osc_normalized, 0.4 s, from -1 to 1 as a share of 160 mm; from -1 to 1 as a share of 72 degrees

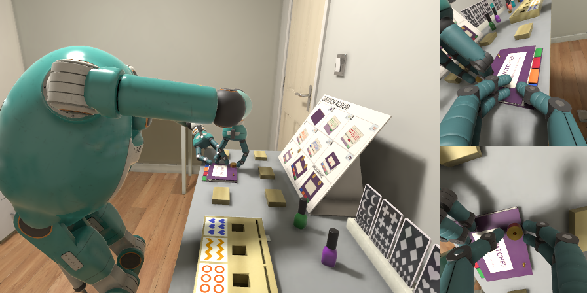R 472 67 33, -1 -2 -100, 94 -35 0, 28, tips 0 -23 146, 12 22 147, -12 22 147. L 398 99 28, 27 -86 -43, -93 -11 -36, 7, tips 0 13 146, 12 -11 146, -12 -12 147. Base. Camera 294 -836 388, 13 94 -31, 99 -13 3

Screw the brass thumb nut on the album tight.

[-0.002, -0.013, 0.001, 0.006, 0.010, 0.664, 0.56, 0.000, 0.000, 0.000, 0.000, 0.000, 0.000, 0.000, 0.000, 0.000, 0.000, 0.000, 0.000, 0.000, 0.000, 0.000, 0.82, 0.000, 0.000, 0.000, 0.000, 0.000, 0.000, 0.000, 0.000, 0.000, 0.000, 0.000, 0.000]
